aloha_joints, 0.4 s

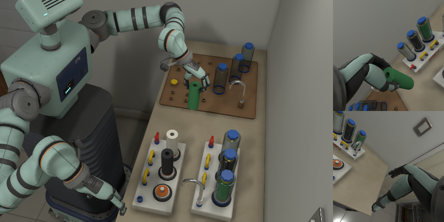R joints 39 74 10 110 114 -123 68, 471 -404 1127, 0 0 -100, 100 0 0, 81, tips 13 -10 103, 18 89 104, 3 90 105. L joints 92 53 -57 106 101 -114 109, 541 113 1101, 0 1 -100, -100 -6 0, 36, tips 13 -12 104, 18 -59 106, 3 -61 105. Torso joints 242. Base. Camera 764 -700 1906, -26 62 -74, 93 38 0
[1.599, 0.925, -0.998, 1.842, 1.763, -1.997, 1.907, 0.44, 0.013, -0.012, 0.104, 0.018, -0.059, 0.106, 0.003, -0.061, 0.105, 0.673, 1.293, 0.173, 1.914, 1.986, -2.147, 1.194, 1.00, 0.013, -0.010, 0.103, 0.018, 0.089, 0.104, 0.003, 0.090, 0.105, 0.242, 0.000, 0.000, 0.000]

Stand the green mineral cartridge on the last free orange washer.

[1.630, 0.689, -0.971, 1.707, 1.684, -1.891, 1.659, 0.26, 0.014, -0.027, 0.102, 0.017, -0.049, 0.103, 0.003, -0.056, 0.104, 0.672, 1.293, 0.174, 1.915, 1.987, -2.146, 1.195, 1.00, 0.013, -0.010, 0.103, 0.018, 0.089, 0.104, 0.003, 0.090, 0.105, 0.242, 0.000, 0.000, 0.000]
